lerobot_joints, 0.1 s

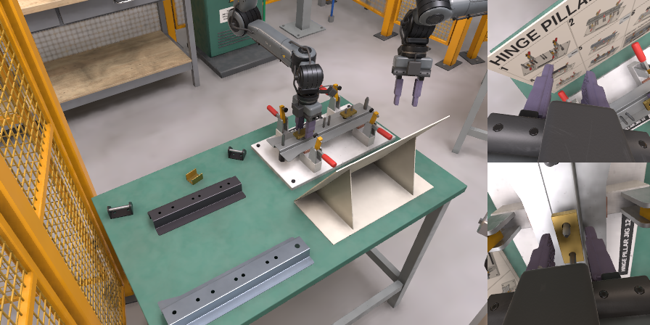R joints -13 11 -47 104 33 -86 66, 247 -61 111, 0 0 -100, -78 -62 0, 41. L joints 60 53 -90 138 -83 -53 166, 327 210 302, 39 0 -92, -9 -100 -4, 38. Torso joints 682. Base. Camera 1329 -118 986, -72 -10 -69, -12 99 -2
{"right_j1.pos": -13.4, "right_j2.pos": 11.3, "right_j3.pos": -46.7, "right_j4.pos": 104.1, "right_j5.pos": 33.5, "right_j6.pos": -85.8, "right_j7.pos": 65.6, "right_grip.pos": 44, "left_j1.pos": 60.2, "left_j2.pos": 53.2, "left_j3.pos": -90.5, "left_j4.pos": 138.4, "left_j5.pos": -83.3, "left_j6.pos": -52.8, "left_j7.pos": 166.4, "left_grip.pos": 41, "t1.pos": 681.8, "forward.pos": 0.0, "left.pos": 0.0, "turn_left.pos": 0.0}

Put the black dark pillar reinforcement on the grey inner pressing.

{"right_j1.pos": -11.3, "right_j2.pos": 13.9, "right_j3.pos": -49.9, "right_j4.pos": 108.1, "right_j5.pos": 35.0, "right_j6.pos": -90.0, "right_j7.pos": 67.7, "right_grip.pos": 44, "left_j1.pos": 60.2, "left_j2.pos": 53.1, "left_j3.pos": -90.5, "left_j4.pos": 138.4, "left_j5.pos": -83.3, "left_j6.pos": -52.8, "left_j7.pos": 166.4, "left_grip.pos": 41, "t1.pos": 681.8, "forward.pos": 0.2, "left.pos": 0.0, "turn_left.pos": 0.0}
